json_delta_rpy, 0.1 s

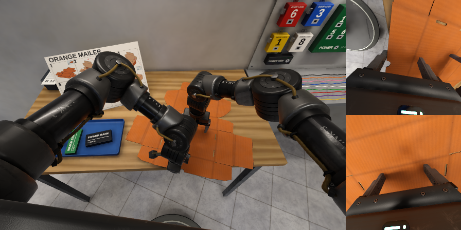R 576 -39 15, 6 -1 -100, -12 -99 0, 104. L 399 23 20, 25 -3 -97, 96 -13 25, 82. Base. Head 7 53. Camera 121 10 696, 60 7 -79, 12 -99 0

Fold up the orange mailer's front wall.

{"right": {"grip": 0.95}, "left": {"position": {"x": 1.8, "y": 0.0, "z": 7.9}, "rotation": {"roll": 0.1, "pitch": -1.0, "yaw": -0.1}, "grip": 0.73}}
